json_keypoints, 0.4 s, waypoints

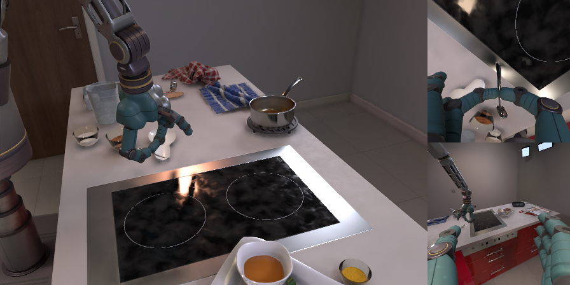R 616 6 380, 21 97 -13, 97 -22 -7, 202, tips 0 -119 232, 37 116 235, 0 116 235, -37 116 235. L 363 676 77, -19 0 -98, 73 -67 -14, 0, tips 0 16 207, 37 -142 223, 0 -11 210, -37 -141 223. Camera 1324 769 633, -87 9 -49, 13 99 -6
{"right": {"points": [591.4, -110.2, 396.0, 508.2, 30.2, 387.9, 724.1, -17.9, 372.2], "thumb": [0.0, -119.0, 232.1], "index": [36.8, 116.3, 234.7], "middle": [0.0, 116.3, 234.7], "ring": [-36.8, 116.3, 234.7]}, "left": {"points": [385.9, 675.7, 194.3, 370.4, 669.6, 75.1, 355.7, 682.9, 78.0], "thumb": [0.0, 16.3, 207.2], "index": [36.8, -142.0, 223.4], "middle": [0.0, -10.5, 209.9], "ring": [-36.8, -141.4, 223.0]}}

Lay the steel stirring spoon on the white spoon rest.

{"right": {"points": [591.3, -110.2, 395.8, 508.2, 30.3, 387.6, 724.1, -18.0, 372.1]}, "left": {"points": [353.8, 679.7, 194.0, 336.2, 675.0, 74.9, 326.1, 692.0, 77.4], "thumb": [0.0, 15.2, 206.0], "index": [36.9, -141.6, 223.6], "middle": [0.0, -8.2, 208.0], "ring": [-36.9, -142.3, 223.0]}}
